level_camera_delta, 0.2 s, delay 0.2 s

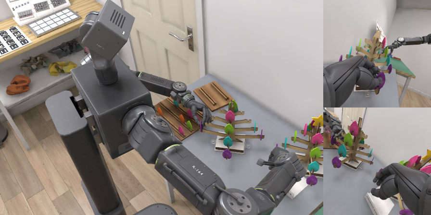R 258 997 712, -22 96 19, 38 -10 92, 14, tips 10 28 104, 18 54 105, 4 54 105, -10 61 102, -23 63 92. L 33 1034 973, -2 41 -91, -94 30 15, 0, tips 12 -36 103, 18 -49 105, 3 -47 105, -11 -61 102, -23 -63 92. Base. Camera 1139, -9 69 72, 99 13 0

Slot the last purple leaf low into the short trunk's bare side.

R500500500500500500499t500500500i500500500m500500500l500500500 L501503501500501507501t500495498i499504499m500504498r500500500l500500500 B500500500
